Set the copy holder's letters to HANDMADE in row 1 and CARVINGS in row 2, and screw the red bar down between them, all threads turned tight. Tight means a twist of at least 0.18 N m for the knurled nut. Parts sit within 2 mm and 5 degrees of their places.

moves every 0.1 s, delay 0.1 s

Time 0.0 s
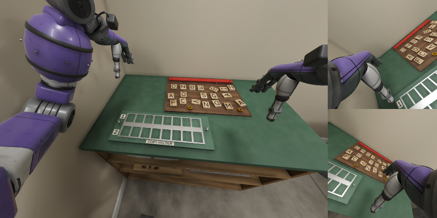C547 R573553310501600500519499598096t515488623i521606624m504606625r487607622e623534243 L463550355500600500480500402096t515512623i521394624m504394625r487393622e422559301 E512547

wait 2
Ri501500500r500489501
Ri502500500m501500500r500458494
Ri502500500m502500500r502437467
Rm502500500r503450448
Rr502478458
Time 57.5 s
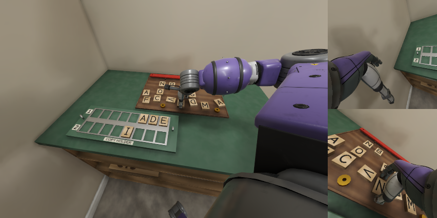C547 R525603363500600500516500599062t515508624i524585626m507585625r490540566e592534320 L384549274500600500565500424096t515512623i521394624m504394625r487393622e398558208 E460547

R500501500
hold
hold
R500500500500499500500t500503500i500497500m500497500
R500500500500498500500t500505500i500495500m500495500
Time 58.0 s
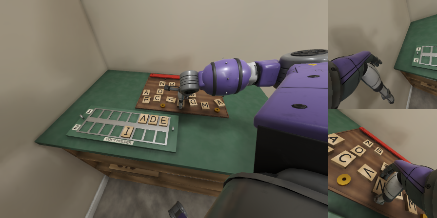C547 R525604363499600500516500599061t515508624i524585626m507584625r490540566e592535320 L384549274500600500565500424096t515512623i521394624m504394625r487393622e398558208 E460547

R500500500500498500500t500505500m500495500
R500500500500498500500t500504500i500495500m500495500
Rt500504500i500495500m500495500
Rt500499500i500495500m500499500
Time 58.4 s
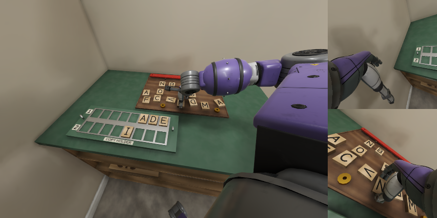C547 R525604363500600500514500599052t515512625i524579626m507579626r490540566e593535320 L384549274500600500565500424096t515512623i521394624m504394625r487393622e398558208 E460547

Rt500504500i500499500m500498500
Rt501513499i499496500m500495499r500500498
R500499500t501521497i499493499m499492498r500500497
R500496500t501521496i499491498m499490497
R498491498t501521496i499488498m500488497r500500497
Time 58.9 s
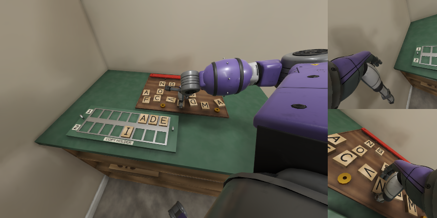C547 R525604363500600500514500599050t515514625i524578626m506579626r490540564e593534320 L384549274500600500565500424096t515512623i521394624m504394625r487393622e398558208 E460547

R492481492m500488497r500500497
R484473485500500499500
R474474476r500501497e483500513
R466481469500500499500
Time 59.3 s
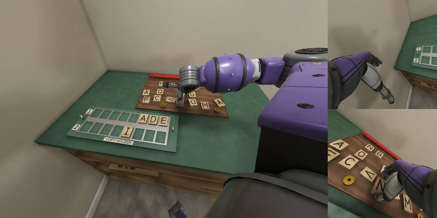C547 R522597360500600500514500599049t515514624i524578625m506578625r490540560e592534320 L384549274500600500565500424096t515512623i521394624m504394625r487393622e398558208 E460547

R462489465501500499500
R462497464500500498500t501522496r500501498
R461500464500500498500
R461500464e447514519
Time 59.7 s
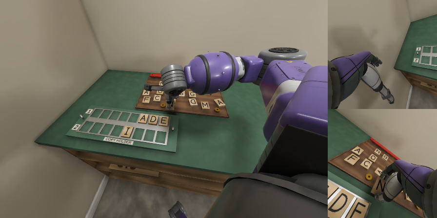C547 R507591346501600501514499599049t515514624i524578625m506578625r490542558e578537329 L385549274500600500565500424096t515512623i521394624m504394625r487393622e398558208 E460547

R461501463500500499500r500501499e443507517
R461501463500500499500e438498514
R462503464500500498500e435490510
R462505465e434486504
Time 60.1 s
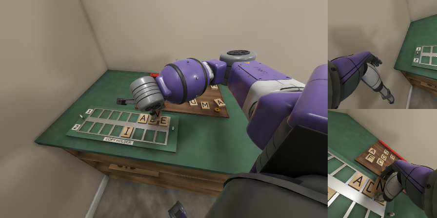C547 R489591328503600502514498599049t515514624i524578625m506578625r490543556e547539337 L385549274500600500565500424096t515512623i521394624m504394625r487393622e398558208 E460547

R465510467500500499500e438486499
R471514472500500499500e447489495
R481512482e466493495
R490507491500500500500e481495496
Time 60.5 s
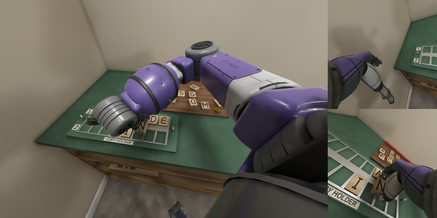C547 R476596316506600502514497599049t515514624i524578625m506578625r490543556e526534335 L385549274500600500565500424096t515512623i521394624m504394625r487393622e398558208 E460547

hold
R500501499
hold
R500500500
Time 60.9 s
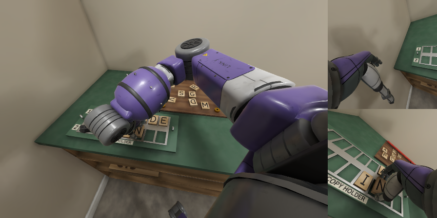C547 R474597314505600503514497599049t515514624i524578625m506578625r490543556e523534335 L385549274500600500565500424096t515512623i521394624m504394625r487393622e398558208 E460547

hold
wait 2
R499503500e497498499
R498506500500501499500e496496500
R498507500e494496499
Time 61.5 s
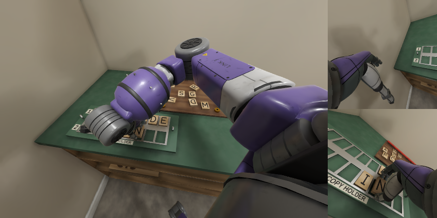C547 R474598314505600502514497599049t515514624i524578625m506578625r490543556e523533335 L385549274500600500565500424096t515512623i521394624m504394625r487393622e398558208 E460547

R499507500e495495499
R500506500e496495499
Re497494499
R500501500e497493499
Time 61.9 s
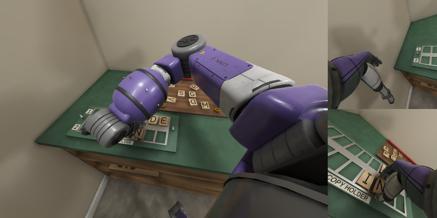C547 R474601314506600502515497599049t515514624i524578625m506578625r490543556e521531334 L385549274500600500565500424096t515512623i521394624m504394625r487393622e398558208 E460547

Re497492499
R498500499e495492499
R497500498e493492498
R498501498499500502500e496493498
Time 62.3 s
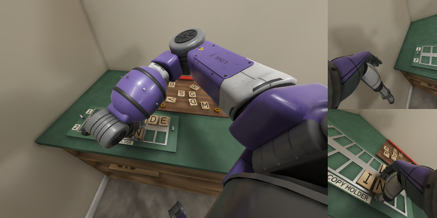C547 R474601314506600502515497599049t515514624i524578625m506578625r490543556e519528334 L385549274500600500565500424096t515512623i521394624m504394625r487393622e398558208 E460547

R500501500499500503500e502493500
R501502500498500504500
R501502501498500504500
R501502501499500503500
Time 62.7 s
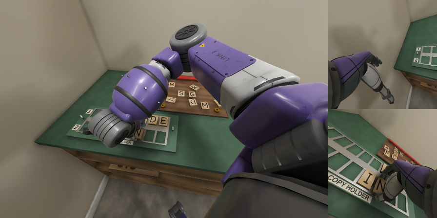C547 R473602314502600501515499599049t514514624i524578625m506578625r490543556e520526334 L384549274500600500565500424096t515512623i521394624m504394625r487393622e398558208 E460547

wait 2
R500500500t502516498i499492499m500491498
R500499500t501505500i500497500m500497500
Rt500499500i500501500m500501500
R500498500t500499500i500501500m500501500
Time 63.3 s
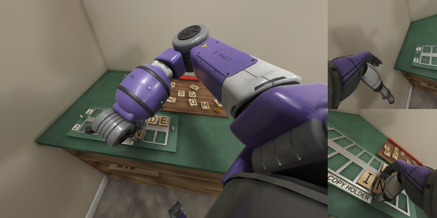C547 R474602314500600500515500599050t515513624i524578626m506578626r490543556e522527334 L384549274500600500565500424096t515512623i521394624m504394625r487393622e398558208 E460547

R500495500t500499500i500502500m500502500
R501490501t500498500i500502500m500502500
R505482507t500495500i500506500m500506500r500499501
R511476514t500496500i500505500r500499505
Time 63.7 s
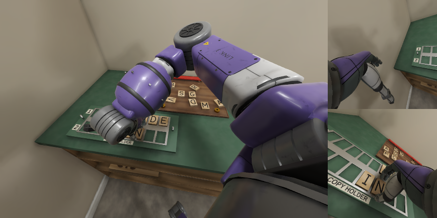C547 R475597315500600500515500599057t514510624i524582626m506582626r490543556e524524335 L384549274500600500565500424096t515512623i521394624m504394625r487393622e398558208 E460547

R519480524m500503500r500499505e537483506
R526488532r500499505e547488505
R530495537t501500500r500499505e553494503
R532498540r500499504e554497499
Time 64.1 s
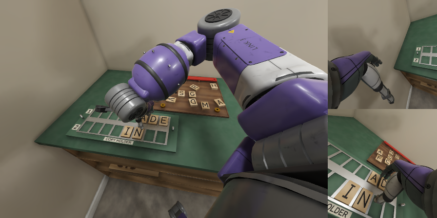C547 R484591328500600500515500599063t515508624i524585626m506585626r490541563e543519337 L385549274500600500565500424096t515512623i521394624m504394625r487393622e398558208 E460547

R532501539r500499503
R531500540
R532500540
R532500540e546504488
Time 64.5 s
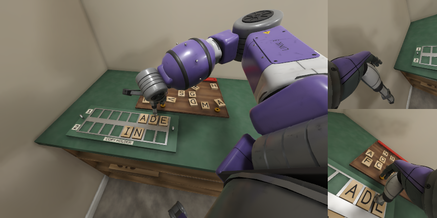C547 R496591343500600500515500599063t515508624i524585626m506585626r490540566e559519335 L385549274500600500565500424096t515512623i521394624m504394625r487393622e398558208 E460547

R532500540500499501500e541505485
R531500540e537507485
R532500540e532508485
R532500539e526507486
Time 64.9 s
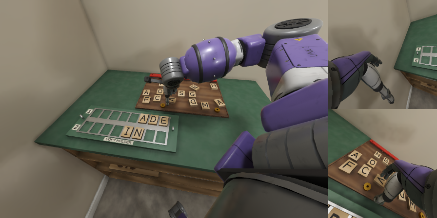C547 R509591360500600499514501599063t515508624i524585626m506585626r490540566e577522329 L385549274500600500565500424096t515512623i521394624m504394625r487393622e398558208 E460547

R532504540
R532508539
R529513536
R524516530
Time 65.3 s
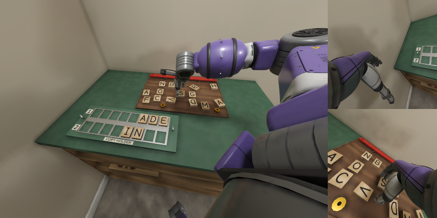C547 R524594378500600499514501599063t515508624i524585626m506585626r490540566e588526324 L385549274500600500565500424096t515512623i521394624m504394625r487393622e398558208 E460547

R515513519
R508507510
R503503504
hold
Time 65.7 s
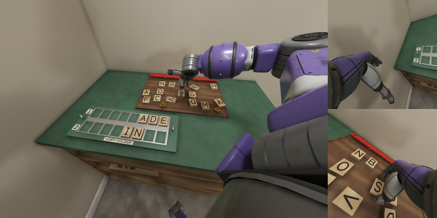C547 R528598384500600499514501599063t515508624i524585626m506585626r490540566e588527323 L385549274500600500565500424096t515512623i521394624m504394625r487393622e398558208 E460547

hold
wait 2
R500502500
R500505501500499500500
R500510501500498500500
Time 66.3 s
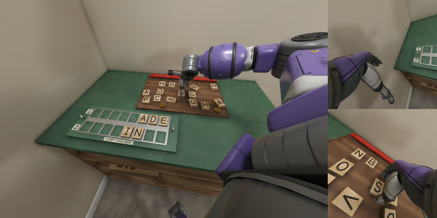C547 R528599384500600500514500599063t515508624i524585626m506585626r490540566e588527323 L385549274500600500565500424096t515512623i521394624m504394625r487393622e398558208 E460547

R499513502500498500500
R499511502500498500500
R500507501
R500503500
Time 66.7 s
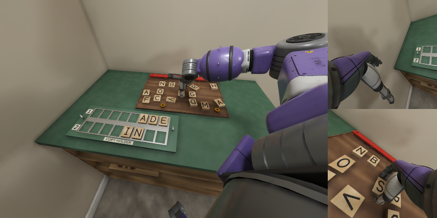C547 R528603384500600500511500599063t515508624i524585626m506585626r490540566e587528324 L385549274500600500565500424096t515512623i521394624m504394625r487393622e398558208 E460547

hold
hold
R500500500500501500500t500505500i500495500m500495500
R500500500500502500500
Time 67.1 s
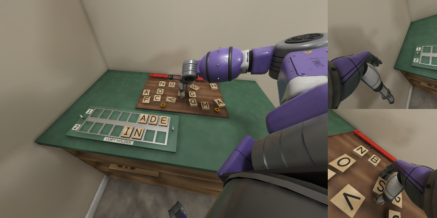C547 R528604385500600500511500599062t515508624i524585626m506585626r490540566e587528324 L385549274500600500565500424096t515512623i521394624m504394625r487393622e398558208 E460547

R500500500500502500500t500505500m500495500
R500500500500502500500t500504500i500495500m500495500
Rt500504500i500495500m500494500
Rt500499500i500499500m500499500
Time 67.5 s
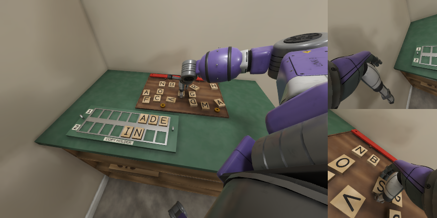C547 R528604384500600500514500599052t515512624i524579626m506579626r490540566e586528325 L385549274500600500565500424096t515512623i521394624m504394625r487393622e398558208 E460547

Rt500508500i500498500m500497499
Rt501516498i499494499m500494498r500500497
R500499500t501522496i499491498m500491497
R500496500m500490497r500500497
R499491498500499500500t501521496i499488498m499488497r500500497
